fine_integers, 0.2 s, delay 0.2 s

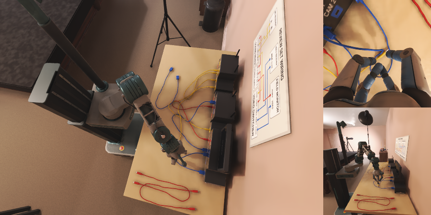R 484 -215 63, 11 1 -99, -99 11 -11, 13, tips 0 -16 158, 45 0 158, 0 16 158, 7 0 143. Base. Camera 506 -336 1064, -13 36 -92, 99 11 -10
48426,-21470,6326,-20381,22724,-1068,1341,0,-1625,15773,4494,0,15782,0,1616,15759,720,0,14318,0,0,0

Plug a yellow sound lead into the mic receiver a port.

48344,-21563,3238,-20536,22578,-1035,1280,0,-1620,15775,4475,0,15776,0,1537,15751,696,0,14340,-2,0,-1
